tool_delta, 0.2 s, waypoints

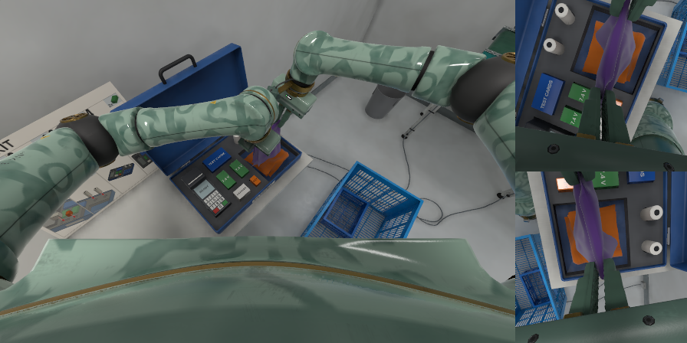R 64 466 404, -25 97 -2, -77 -18 61, 9. L 0 464 325, 4 93 36, 78 19 -59, 4. Base. Head 0 63. Camera 671, 0 89 45, 100 0 0

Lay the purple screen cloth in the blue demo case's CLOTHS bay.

R480522509490498506497 L513474519506502509502 B500500500
